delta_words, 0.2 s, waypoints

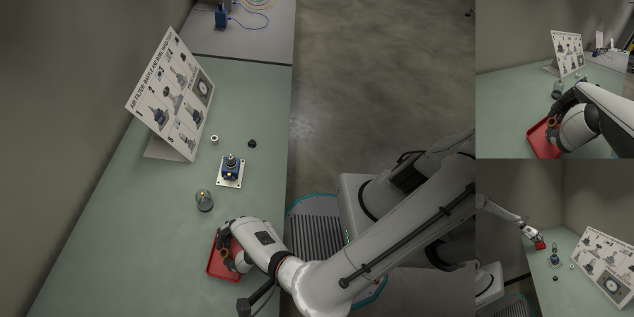R -21 645 105, -41 91 -10, -28 -1 96, 21, tips 22 46 176, 33 89 177, 8 88 177, -14 60 79, -31 59 72. Base. Camera 722, 1 85 53, 100 -1 0

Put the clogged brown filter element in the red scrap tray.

R down 2 near 5 ccw 1 close 15t502516495i499493498m500493497r500500500l501500500 B500500500
